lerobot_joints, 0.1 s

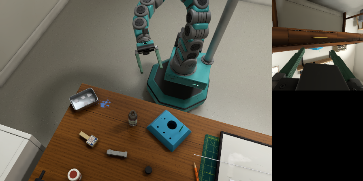R joints 61 -2 28 32 28 19 85, 425 -143 -27, 85 50 -19, -49 87 9, 80. Torso joints 101. Camera 1046 -22 774, -51 -16 -84, -31 95 1
{"j1.pos": 60.5, "j2.pos": -2.4, "j3.pos": 28.0, "j4.pos": 32.1, "j5.pos": 27.8, "j6.pos": 19.0, "j7.pos": 85.4, "grip.pos": 100, "t1.pos": 101.0}

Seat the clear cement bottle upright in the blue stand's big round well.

{"j1.pos": 60.7, "j2.pos": -2.4, "j3.pos": 28.1, "j4.pos": 32.2, "j5.pos": 27.8, "j6.pos": 19.0, "j7.pos": 85.4, "grip.pos": 100, "t1.pos": 101.0}
